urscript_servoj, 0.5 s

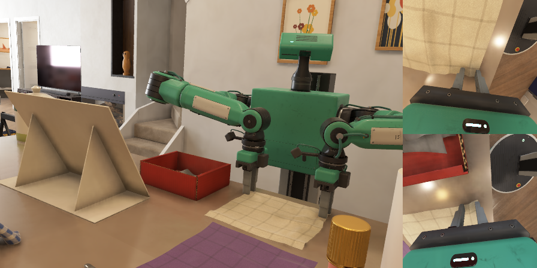R joints 104 17 -100 112 -79 80 3, 456 16 933, 0 0 -100, -100 1 0, 26. L joints 104 56 -102 125 96 -86 -23, 465 240 933, 0 0 -100, -100 1 0, 25. Torso joints 552. Base. Camera 1329 427 1286, -81 -55 -20, -57 82 6
servoj([1.8215, 0.3025, -1.7493, 1.9463, -1.3863, 1.3896, 0.0497]) # right
rq_move(195) # right
servoj([1.8237, 0.9844, -1.7773, 2.1771, 1.6841, -1.4946, -0.4062]) # left
rq_move(196) # left
set_torso([0.552])
set_base([0.000, 0.000, 0.0000])

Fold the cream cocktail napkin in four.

servoj([1.8144, 0.3021, -1.7534, 1.9295, -1.3900, 1.3892, 0.0334]) # right
rq_move(217) # right
servoj([1.8148, 0.9791, -1.7789, 2.1595, 1.6796, -1.4895, -0.4193]) # left
rq_move(218) # left
set_base([0.000, 0.000, -0.0003])
